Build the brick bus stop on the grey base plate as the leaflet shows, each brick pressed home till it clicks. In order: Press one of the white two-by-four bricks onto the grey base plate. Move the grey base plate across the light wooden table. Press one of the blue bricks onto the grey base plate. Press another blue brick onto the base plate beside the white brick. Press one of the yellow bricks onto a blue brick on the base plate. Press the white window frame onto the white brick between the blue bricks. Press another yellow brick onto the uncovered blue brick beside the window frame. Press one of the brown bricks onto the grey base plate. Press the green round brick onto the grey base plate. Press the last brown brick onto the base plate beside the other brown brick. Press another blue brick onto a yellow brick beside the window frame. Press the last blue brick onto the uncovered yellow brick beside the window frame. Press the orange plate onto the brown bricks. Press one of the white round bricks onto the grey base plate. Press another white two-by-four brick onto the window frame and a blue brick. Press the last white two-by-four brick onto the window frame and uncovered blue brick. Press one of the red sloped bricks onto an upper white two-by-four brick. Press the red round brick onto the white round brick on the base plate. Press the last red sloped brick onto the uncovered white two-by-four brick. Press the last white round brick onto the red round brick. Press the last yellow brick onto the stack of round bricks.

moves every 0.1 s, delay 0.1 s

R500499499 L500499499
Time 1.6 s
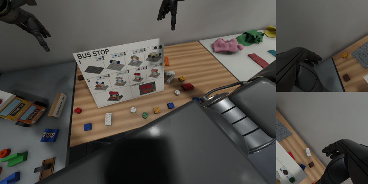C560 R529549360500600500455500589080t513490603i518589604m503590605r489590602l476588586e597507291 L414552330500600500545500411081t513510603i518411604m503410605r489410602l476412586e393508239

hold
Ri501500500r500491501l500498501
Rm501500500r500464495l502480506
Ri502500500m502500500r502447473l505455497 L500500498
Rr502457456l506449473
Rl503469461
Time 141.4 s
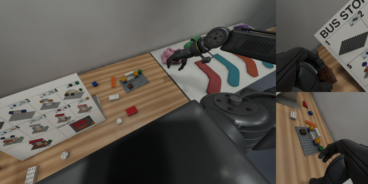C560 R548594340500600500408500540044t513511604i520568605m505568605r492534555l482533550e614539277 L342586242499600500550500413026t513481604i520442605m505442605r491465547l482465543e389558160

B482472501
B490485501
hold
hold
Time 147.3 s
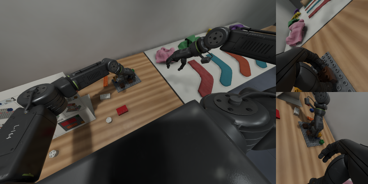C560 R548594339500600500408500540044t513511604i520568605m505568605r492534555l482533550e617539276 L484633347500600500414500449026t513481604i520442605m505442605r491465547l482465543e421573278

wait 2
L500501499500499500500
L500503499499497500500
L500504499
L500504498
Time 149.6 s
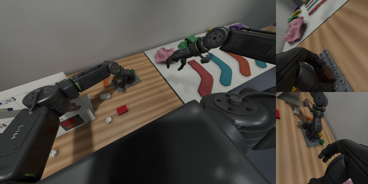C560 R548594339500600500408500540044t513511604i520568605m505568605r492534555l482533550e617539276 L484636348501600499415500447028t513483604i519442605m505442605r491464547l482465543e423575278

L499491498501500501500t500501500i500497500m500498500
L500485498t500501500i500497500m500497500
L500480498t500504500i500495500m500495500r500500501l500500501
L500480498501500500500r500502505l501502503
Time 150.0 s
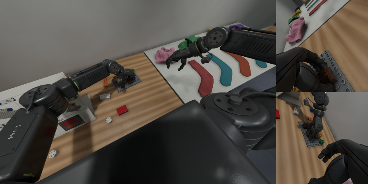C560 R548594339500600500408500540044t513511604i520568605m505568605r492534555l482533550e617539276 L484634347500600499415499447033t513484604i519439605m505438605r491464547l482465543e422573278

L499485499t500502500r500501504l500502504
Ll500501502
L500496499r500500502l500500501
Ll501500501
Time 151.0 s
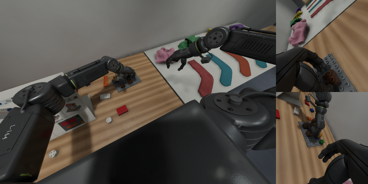C560 R548594339500600500408500540044t513511604i520568605m505568605r492534555l482533550e617539276 L484629347500600500415500447035t513485604i519438605m505437605r492467555l482467550e420571278

Lt500497500i500505500m500504500
Lt500497500i500505500m500504500
Lt500497500i500505500m500504500
Lt500496500i500505500m500504500
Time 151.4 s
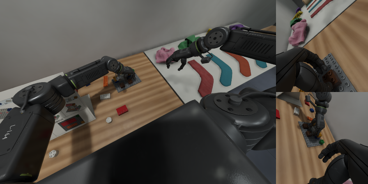C560 R548594339500600500408500540044t513511604i520568605m505568605r492534555l482533550e617539276 L484629347500600500415500447026t513481604i519443605m505441605r492466555l482467550e420571278

Li500505500m500504500
Lt500496500i500505500m500504500
Lt500496500i500504500m500504500
Lt500496500m500504500
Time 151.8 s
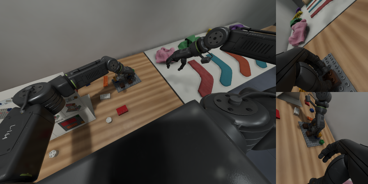C560 R548594339500600500408500540044t513511604i520568605m505568605r492534555l482533550e617539276 L484629347500600500415500447016t513477604i520450606m505447605r492466555l482467550e420571278

Lt500496500m500504500
Lt500496500m500504500
Lt500496500
Lt500497499i500502499m500501500
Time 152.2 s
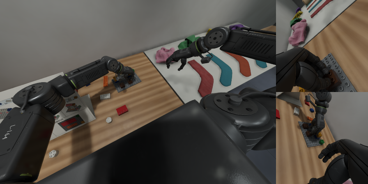C560 R548594339500600500408500540044t513511604i520568605m505568605r492534555l482533550e617539276 L484629347500600500415500447007t513472604i520452605m505451605r492466555l482467550e420571278

Lt501491497i499506498m500504498r500500498l500500498
Lt500499500i500501500m501500500r500501500l501500500
Lt500495498i500502499m500502499r500500499l500500499
Lt501491496i499504498m500504498r500500498l500500498
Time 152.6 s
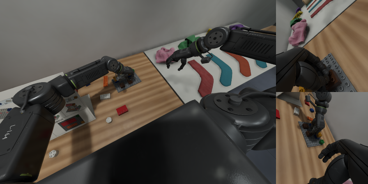C560 R548594339500600500408500540044t513511604i520568605m505568605r492534555l482533550e617539276 L484629347500600500415500447000t513466603i519456604m505454604r492466555l482467549e420571278

Lt501489496i499505498l500500498
L499501499t501492498r500500498l501500498
L498504499t500501501i501500500m500499501r500500498l501499498
L498507499t499506502i501497501m500496502r500500502l500500501
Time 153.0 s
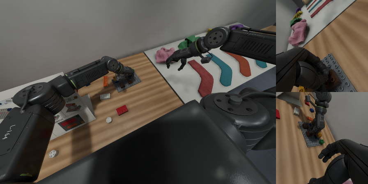C560 R548594339500600500408500540044t513511604i520568605m505568605r492534555l482533550e617539276 L484630347500600500415500447000t513462602i519456604m505456603r492466552l482467547e420571278

L499510499m500497502r500499503l500500502
L499511499t500504502
L499513499t500502501r500500502l500500501
Li500496502l500500501
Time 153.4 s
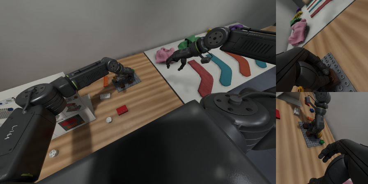C560 R548594339500600500408500540044t513511604i520568605m505568605r492534555l482533550e617539277 L484631348500600501415501447000t512467604i520456604m505454604r492466555l482467549e420572278

L498512499m500498502
L498505499t501502501i501495502e500498501
L498497499i501494502m501497502
L498489499i501493502m501496502
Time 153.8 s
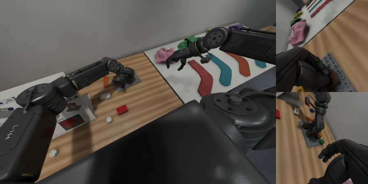C560 R548594340500600500408500540044t513511604i520568605m505568605r492534555l482533550e617539277 L484631348500600501415500447000t512467604i519456604m505455605r492466556l482467550e421572279

L498481499
L499481498i501498501
Li500502499m500501499
L500494498i500503499
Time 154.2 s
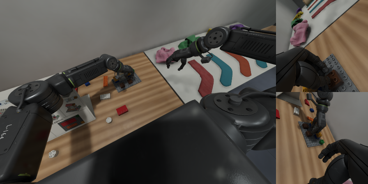C560 R548594339500600500408500540044t513511604i520568605m505568605r492534555l482533550e617539276 L484627347500600500415500447006t513469605i520450606m506451606r492466556l482467550e419569278

Lt500499499
hold
hold
L501506497
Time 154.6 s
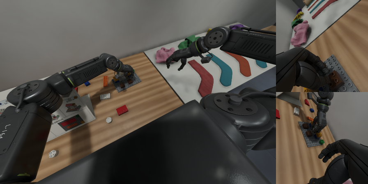C560 R548594339500600500408500540044t513511604i520568605m505568605r492534555l482533550e617539276 L484626347500600500415500447003t513468604i520452605m506452605r492466556l482467550e419568278

L502513496
L502514496
L501512497
L500512498
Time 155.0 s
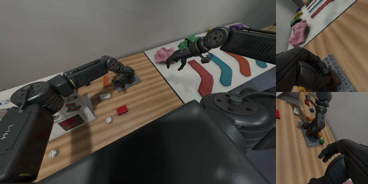C560 R548594339500600500408500540044t513511604i520568605m505568605r492534555l482533550e617539276 L484628347500600500415500447003t513468604i520453605m506452605r492466556l482467550e420570278

L500513498
L500514499
L499516498m499500500
L499517499t499500501
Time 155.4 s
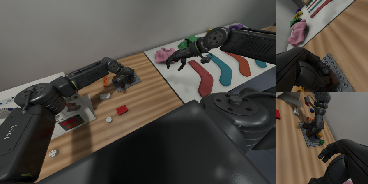C560 R548594340500600500408500540044t513511604i520568605m505568605r492534555l482533550e617539277 L485631348500600501415501447002t513469604i520454605m506453605r492466556l482467550e420572279

L498515499t500498500i499500500m500501500
L498508499t500494498i499502499m500502499r500500498l500500499
L499494500t500501501i500499501m500499501r499500500l500501501
L499485499t500502501r500500501e495487502
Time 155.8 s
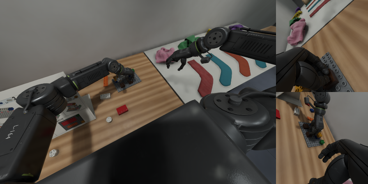C560 R548594340500600500408500540044t513511604i520568605m505568605r492534555l482533550e617539277 L484632348500600500415500447000t513467604i519454605m505454604r492466555l482467549e421572279

L500477499t499503501r500500501e494486501
L500479498e496486502
Le498494500
hold
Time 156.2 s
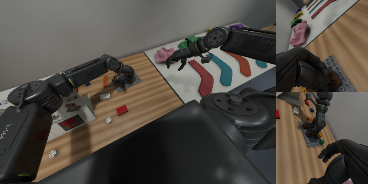C560 R548594339500600500408500540044t513511604i520568605m505568605r492534555l482533550e617539276 L484627347500600500415500447003t512469605i520453606m505453605r492466556l482468550e419569278

hold
hold
hold
L492494491500498500500
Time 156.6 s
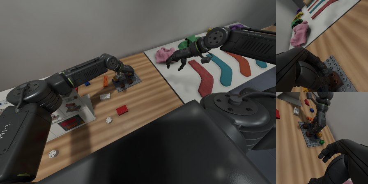C560 R548594339500600500408500540044t513511604i520568605m505568605r492534555l482533550e617539276 L484626347500600500415500447004t512469605i520453606m505453605r492466556l482468550e419568278

L484489482500496500500
L473482470500493500500
L465477461500491500500e450477474
L458472454500489500500
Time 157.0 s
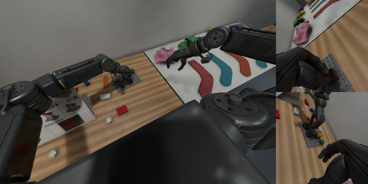C560 R548594339500600500408500540044t513511604i520568605m505568605r492534555l482533550e617539276 L480623343500600500417500444004t512469605i520453606m505453605r492466556l482468550e413566275

L455470450500488500500
L453469448499487500500
L452469447499487500500
L452468447499487500500
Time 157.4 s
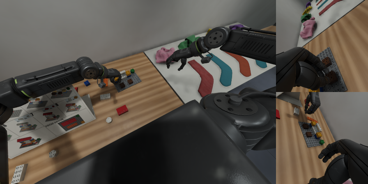C560 R548594339500600500408500540044t513511604i520568605m505568605r492534555l482533550e617539276 L465613327500600501426500433004t512469605i520453606m505453605r492466556l482468550e395558264

L452469447499487500500e458479440
L452469447499487500500e463481435
L451469447499487500500e467481430
L451468448499488500500e472484426
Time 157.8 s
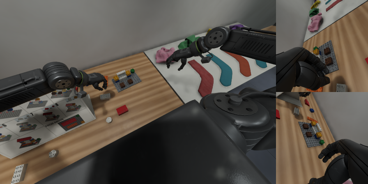C560 R548594339500600500408500540044t513511604i520568605m505568605r492534555l482533550e618539276 L450603310500600501436501423004t512469605i520453606m505453605r492466556l482468550e381552245

L450469449499488500500e479487424
L448468452499488500500e486489423
L445468455499487500500
L443468458499487500500
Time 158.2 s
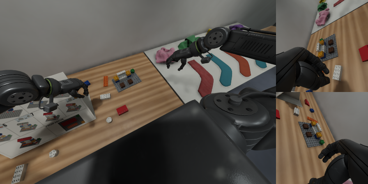C560 R548594339500600500408500540044t513511604i520568605m505568605r492534555l482533550e618539276 L435594295500600501447501415004t512469605i520453606m505453605r492466556l482468550e374547222

L442468460499487500500
L441467462499487500500
L440467462499487500500
L440467463499487500500
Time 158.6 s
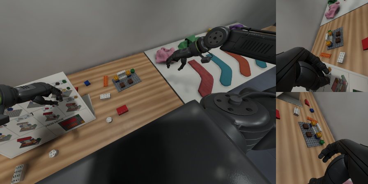C560 R548594340500600500408500540044t513511604i520568605m505568605r492534555l482533550e618539276 L416583283500600501460501408004t512469605i520453606m505453605r492466556l482468550e374547198

L440467463499488500500
L440467463499488500500
L440467463500488501500
L442468464500488501500
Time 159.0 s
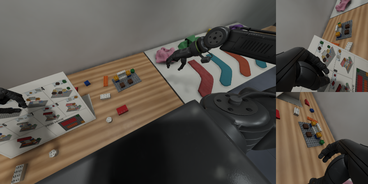C560 R548594340500600500408500540044t513511604i520568605m505568605r492534555l482533550e618539277 L398573272500600500473500404004t512469605i520453606m505453605r492466556l482468550e379549181

L446470466500488501500
L455475472499491500500
L465481478499494500500
L478488486
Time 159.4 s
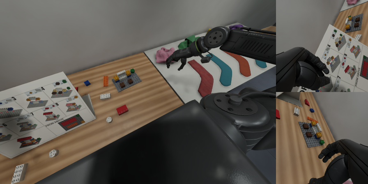C560 R548594340500600500408500540044t513511604i520568605m505568605r492534555l482533550e618539277 L382564263500600501485500401004t512469605i520453606m505453605r492466556l482468550e383550173

L489493492
hold
hold
hold
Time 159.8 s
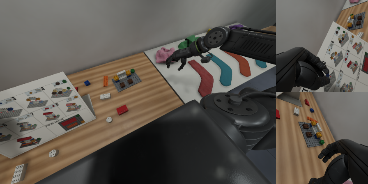C560 R548594340500600500408500540044t513511604i520568605m505568605r492534555l482533550e618539277 L378562260500600500486500401004t512469605i520453606m505453605r492466556l482468550e383550172

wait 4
L501500500
hold
L501500499500499500500
hold
hold
hold
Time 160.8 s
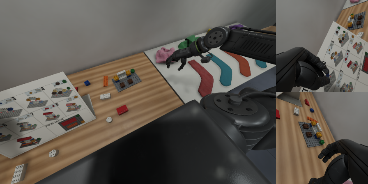C560 R548594340500600500408500540044t513511604i520568605m505568605r492534555l482533550e618539277 L378562260500600500487500401004t512469605i520453606m505453605r492466556l482468550e383550172

B500501500
B500510499
B500523498
B500535497
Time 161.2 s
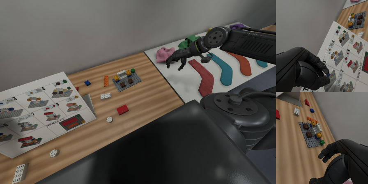C560 R548594339500600500408500540044t513511604i520568605m505568605r492534555l482533550e617539277 L377562260499600500487499401004t512469605i520453606m505453605r492466556l482468550e383550171

B500536497
B501527498
hold
hold
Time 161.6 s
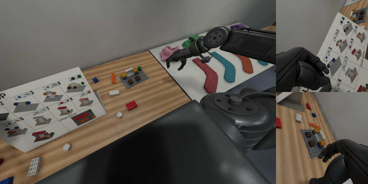C559 R549593340501600500408501540044t513511604i520568605m505568605r492534555l482533550e620539278 L378563260501600500487500401004t512469605i520453606m505453605r492466556l482468550e386550173

hold
hold
hold
hold
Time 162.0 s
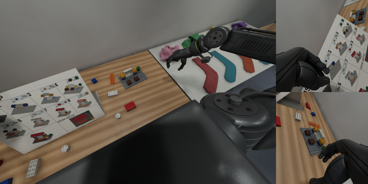C560 R548594340500600500408500540044t513511604i520568605m505568605r492534555l482533550e616539276 L377562260500600500487500401004t512469605i520453606m505453605r492466556l482468550e382550171

hold
hold
hold
hold
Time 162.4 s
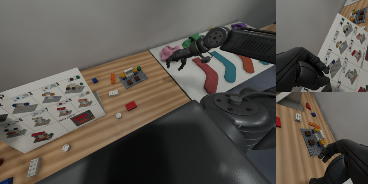C560 R548594340500600500408500540044t513511604i520568605m505568605r492534555l482533550e618539277 L378562260500600500487500401004t512469605i520453606m505453605r492466556l482468550e383550172

hold
R489502500500501500500
R477505501500502500500
R461509503500504500500
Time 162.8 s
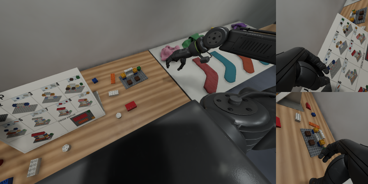C560 R548594340500600500409500540044t513511604i520568605m505568605r492534555l482533550e618539277 L378562260500600500487500401004t512469605i520453606m505453605r492466556l482468550e383550172

R448511504500505500500
R438513505500506500500
R432514505501506501500
R429515505501507501500
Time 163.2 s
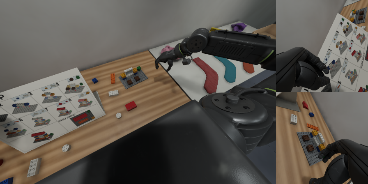C560 R533597341501600499410501544044t513511604i520568605m505568605r492534555l482533550e614545289 L378562260500600500487500401004t512469605i520453606m505453605r492466556l482468550e383550172

R428515505501507501500
R428515505501507501500
R427514506501507501500e444542552
R427514506501507501500e437537548
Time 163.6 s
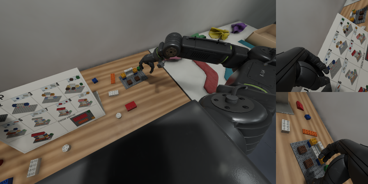C560 R508603343501600499414501551044t513511604i520568605m505568605r492534555l482533550e602559307 L378562260500600500487500401004t512469605i520453606m505453605r492466556l482468550e383550171

R427515505501507500500
R428515505501507500500
R428516505501507500500
R428516505501507500500
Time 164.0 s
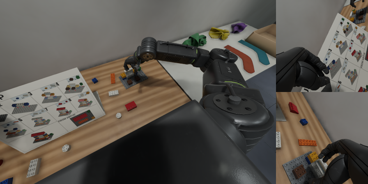C560 R485608345500600499418501558044t513511604i520568605m505568605r492534555l482533550e582570321 L378562260500600500487500401004t512469605i520453606m505453605r492466556l482468550e384550171

R428516505501507500500
R428516505501507500500
R428516505501507500500
R428515505501506500500e425508502
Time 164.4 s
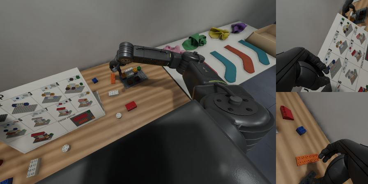C560 R463613347500600499423501564044t513511604i520568605m505568605r492534555l482533550e559577328 L378562260500600500487500401004t512469605i520453606m505453605r492466556l482468550e384550171

R429516505501506500500
R429516506501506501500
R430516506501507501500
R434517505501507500500
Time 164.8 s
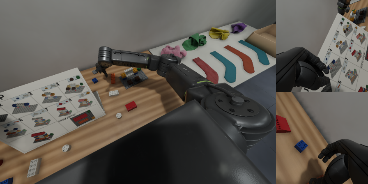C560 R440618349500600499428501569044t513511604i520568605m505568605r492534555l482533550e535580328 L378562260500600500487500401004t512469605i520453606m505453605r492466556l482468550e384550171

R441519505501506500500
R456522503
R472522502502503501500
R486517502
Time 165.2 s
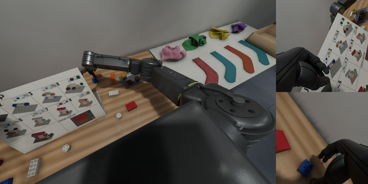C560 R422624350501600499432501574044t513511604i520568605m505568605r492534555l482533550e514580321 L378562260500600500487500401004t512469605i520453606m505453605r492466556l482468550e384550171

hold
hold
R501501500500500500500
hold
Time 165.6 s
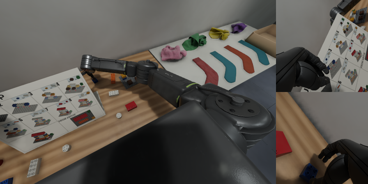C560 R419628351500600500433500574044t513511604i520568605m505568605r492534555l482533550e509581319 L378562260500600500487500401004t512469605i520453606m505453605r492466556l482468550e384550171

hold
R502509500
R502518500
R502525499
R502525499
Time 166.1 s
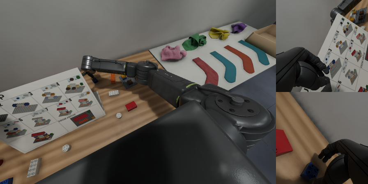C560 R419629351500600500433500574044t513511604i520568605m505568605r492534555l482533550e509582318 L378562260500600500487500401004t512469605i520453606m505453605r492466556l482468550e384550171

R501518499
hold
hold
hold
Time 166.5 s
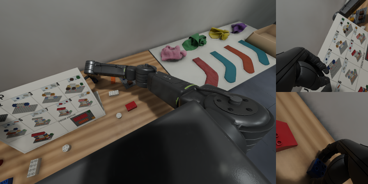C560 R419637351500600500433500574044t513511604i520568605m505568605r492534555l482533550e509585316 L378562260500600500487500401004t512469605i520453606m505453605r492466556l482468550e384550171

hold
Rt500503500i500497500m500497500
Rt500508500i500492500m500491500
Rt500512500i500488500m500488500
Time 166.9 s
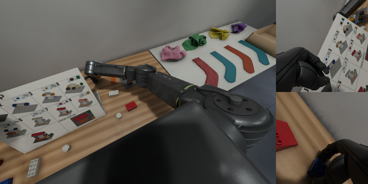C560 R419637351500600500433500574041t513512604i520566605m505566605r492534555l482533550e508585316 L378562260500600500487500401004t512469605i520453606m505453605r492466556l482468550e384550171

Rt500511500i500489500m500489500
Rt500502501i500497500m500499500
Rt500508498i499496499m500496498l500500499
Rt501518495i499492497m499492496r500500498l500500498
